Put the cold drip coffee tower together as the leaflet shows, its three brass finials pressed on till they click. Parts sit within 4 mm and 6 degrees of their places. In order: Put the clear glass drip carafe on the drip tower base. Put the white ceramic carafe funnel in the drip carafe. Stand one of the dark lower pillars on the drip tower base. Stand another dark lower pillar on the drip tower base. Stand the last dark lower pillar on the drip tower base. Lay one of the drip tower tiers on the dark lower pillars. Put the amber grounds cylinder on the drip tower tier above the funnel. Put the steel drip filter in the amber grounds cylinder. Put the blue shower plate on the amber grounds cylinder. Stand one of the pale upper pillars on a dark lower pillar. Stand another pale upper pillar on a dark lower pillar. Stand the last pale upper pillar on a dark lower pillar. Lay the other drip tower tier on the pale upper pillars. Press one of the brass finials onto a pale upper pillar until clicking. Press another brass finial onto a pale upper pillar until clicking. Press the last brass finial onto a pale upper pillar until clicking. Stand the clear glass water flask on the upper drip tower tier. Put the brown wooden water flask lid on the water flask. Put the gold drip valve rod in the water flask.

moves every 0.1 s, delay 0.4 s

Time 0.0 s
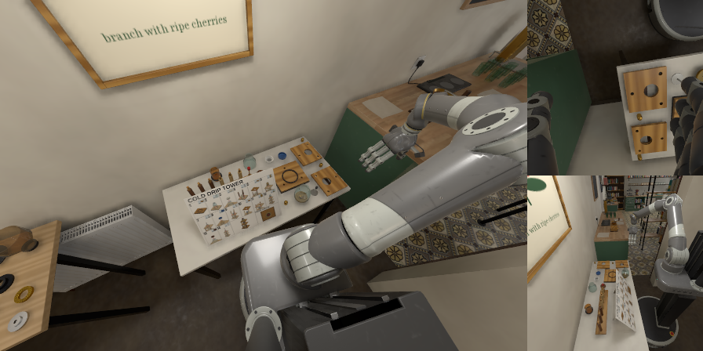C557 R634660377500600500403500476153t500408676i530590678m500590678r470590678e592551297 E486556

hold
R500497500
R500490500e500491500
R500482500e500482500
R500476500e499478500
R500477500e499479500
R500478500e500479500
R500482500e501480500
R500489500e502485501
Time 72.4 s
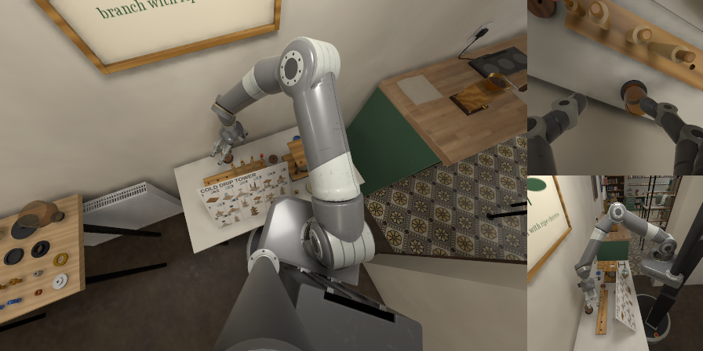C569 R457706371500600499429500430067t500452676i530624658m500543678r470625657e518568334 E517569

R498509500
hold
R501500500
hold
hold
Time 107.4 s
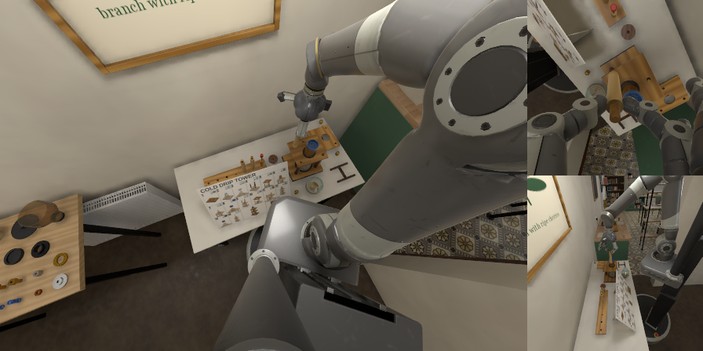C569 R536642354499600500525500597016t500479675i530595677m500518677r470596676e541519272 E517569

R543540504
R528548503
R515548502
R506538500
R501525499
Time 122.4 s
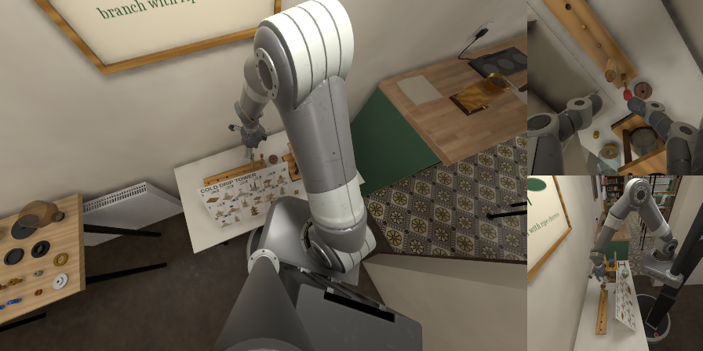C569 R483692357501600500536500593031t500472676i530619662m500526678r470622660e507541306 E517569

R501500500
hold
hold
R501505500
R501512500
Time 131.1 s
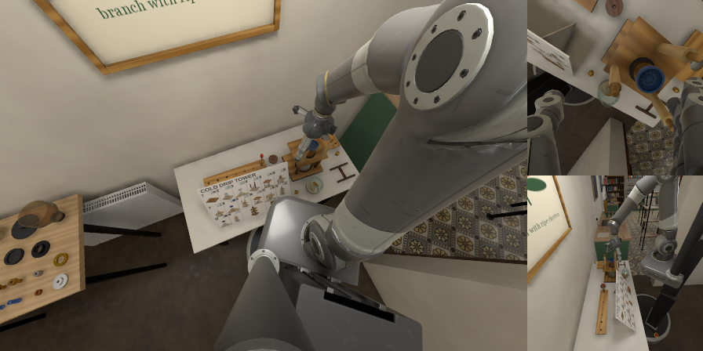C569 R544659347502600500563499578145t500416679i530592679m500583681r470592678e538520277 E517569

R499491510500501500500i500506496
R497498523500503500500i500506496
R495509537500504500500i500506496e486512535
R493521546500505500500i500506496
R493528550500506500500i500506496
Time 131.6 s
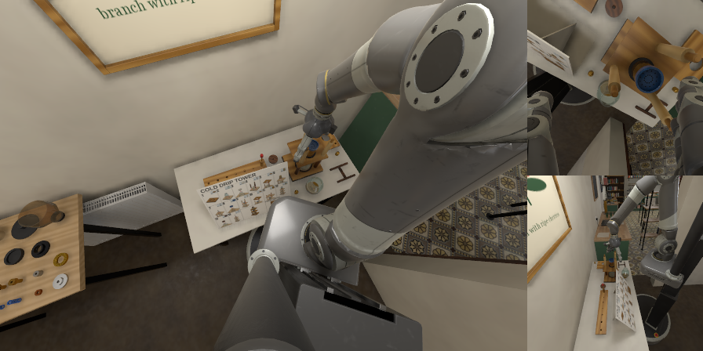C569 R544658348502600500563499578153t500408676i530590680m500590678r470591678e538520277 E517569

R495531549501507501500i500506496
R496532549501507501500i500506496
R500534548501507500500i500506496
R507536546502507500500i500506496
R515538541502507501500i500506496
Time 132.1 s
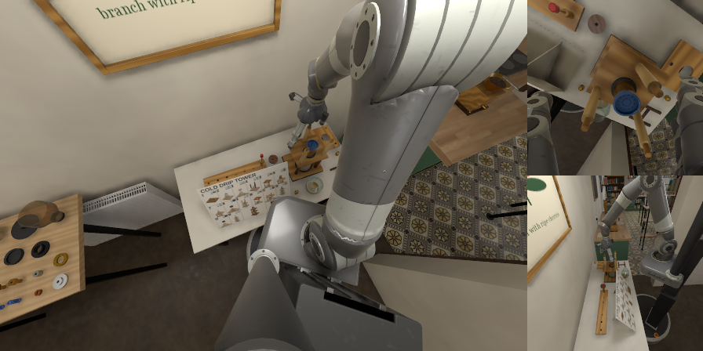C569 R541665368502600499569499573153t500407676i530590680m500590678r470591678e532528296 E517569

R524538536502508501500i500507496
R532538530502508500500
R538538523502507500500
R544536516502507501500
R549533510502508501500i500506496
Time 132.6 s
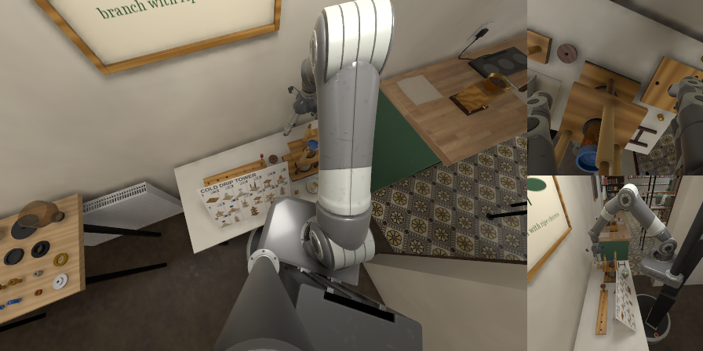C569 R543684393501600499578500563153t500407676i530590680m500590678r470591678e529548322 E517569

R551532507501508500500i500506496
R550532505501507500500i500506496
R548535504501506500500i500506496
R545537503501506500500i500507496
R535539503501506500500
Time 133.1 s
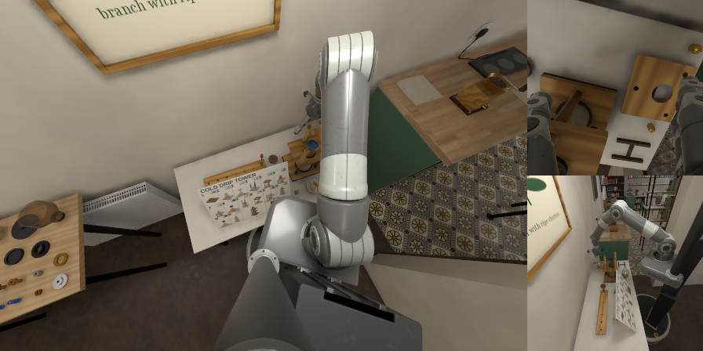C569 R564704405500600499586500551153t500407676i530590680m500590678r470591678e541567337 E517569

R524539502501505500500
R513531501501503499500
R506520500i500506496
R501509500i500506496
Ri500506496
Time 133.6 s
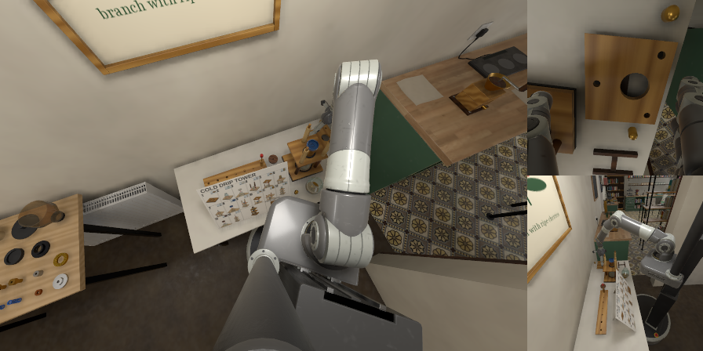C569 R588724407499600499592501540153t500407676i530590680m500590678r470591678e556587345 E517569

Ri500506496
Ri500507496
R500501500
R500506500
R500511499
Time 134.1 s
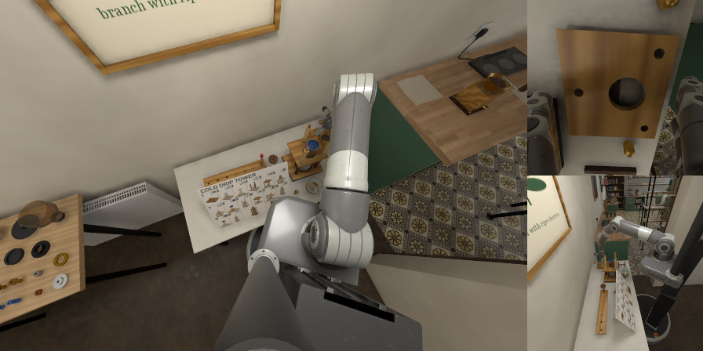C569 R592734408500600499593500538153t500407676i530590680m500590678r470591678e559595346 E517569

R500513499i500506496
R500513500i500506496
R500512500i500506496
R501510500i500506496
Ri500504497
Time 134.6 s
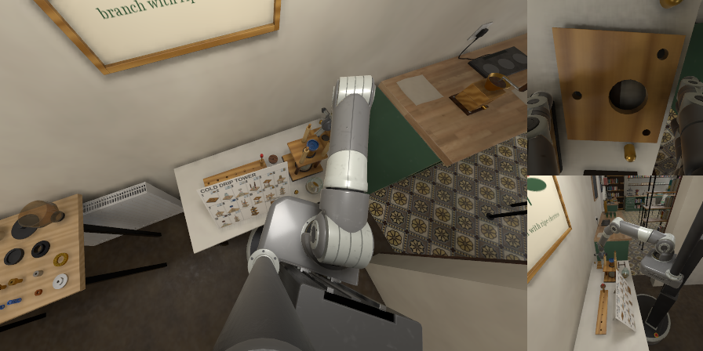C569 R592737408500600499593500538153t500407676i530590680m500590678r470591678e559597346 E517569

R500502499i500504496
Ri500506495
Ri500507494
Rt500504500i500495499m500496500r500495500
Rt500512500i500484502m500488500r500488500
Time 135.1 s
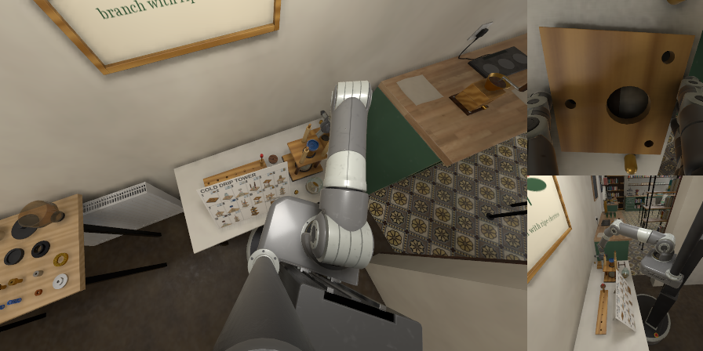C569 R592742408500600500593500537153t500407676i530590680m500590678r470591678e560602347 E517569

Rt500505502i500493503m500498501r500498501
Rt500510504i500495503m500496502r500497502
Rt500519506i500493503m500492503r500492503
R500500500t500521505i500490503m500490503r500490503
R500499500m500490503r500490503
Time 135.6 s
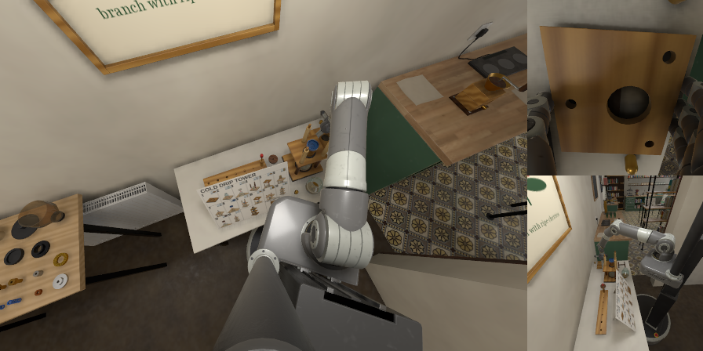C569 R592742408500600500593500538149t500412676i530584678m500584678r470584678e560602347 E517569

R500492500500501500500i500490503
R500482500500502500500m500489503
R500467500501507500500r500489503
R500454500500512500500
R499444500500516500500
R497439498499519500500
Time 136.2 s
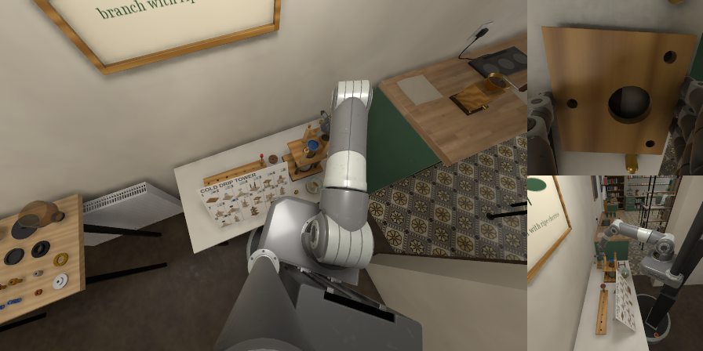C569 R592741407500600500593500537148t500415677i530585679m500585679r470585679e560601347 E517569

R497437497499521500500
R496437497499521500500
R495437495499522501500
R495437494499523501500
R494438492499523500500
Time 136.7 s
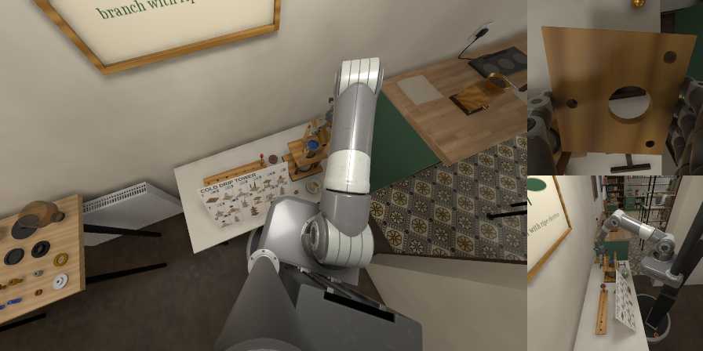C569 R592716407500600501599500513148t500414677i530585679m500585679r470585679e554581343 E517569

R491438491499523500500
R488439488499524500500
R485441484499524500500
R480446477499523501500
R474454471499523501500
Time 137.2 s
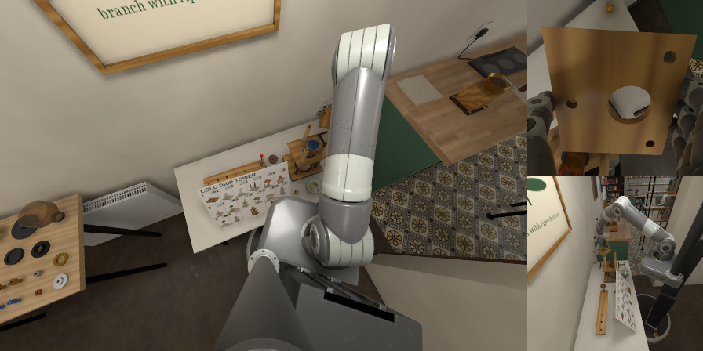C569 R589682404500600501596500471148t500414677i530585679m500585679r470585679e544560333 E517569

R467470463499523500500e471473463
R461487457499522500500
R459502454498521500500
R461511455498519500500
R466520461499517500500i500491503
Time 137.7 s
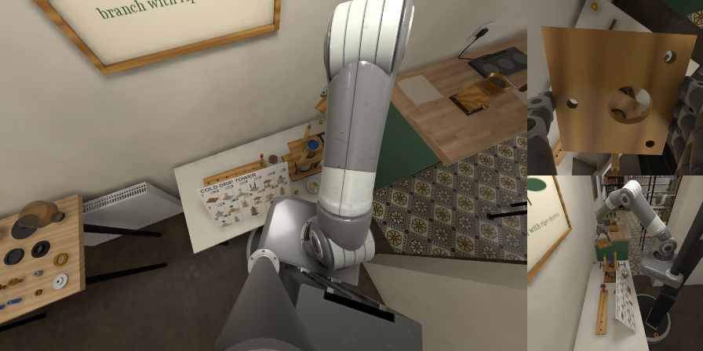C569 R580652394500600501573501432148t500414677i530585679m500585679r470585679e532542316 E517569

R472526469499514500500
R483525482499509500500
R494519493499504500500
R499510498
hold
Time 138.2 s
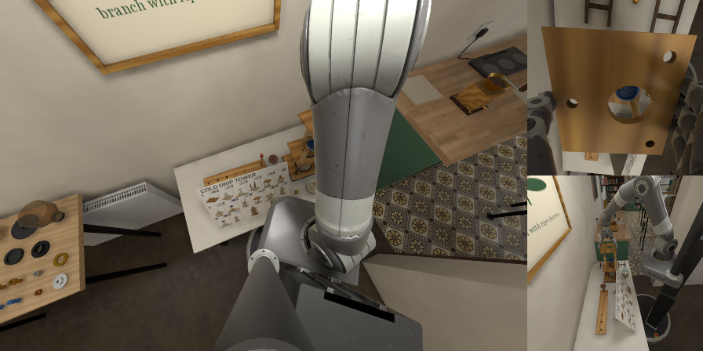C569 R559653371500600501542501409148t500414677i530585679m500585679r470585679e519531297 E517569

hold
hold
R500500500
R499501500
R499502500
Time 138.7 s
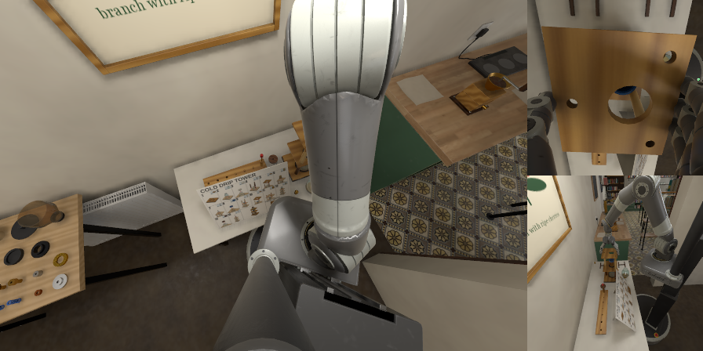C569 R555662365500600500534500406148t500414677i530585679m500585679r470585679e516532297 E517569

R499504501
R500504501
R500504500
R500504499i500492502m500489503r500488503
R500505499
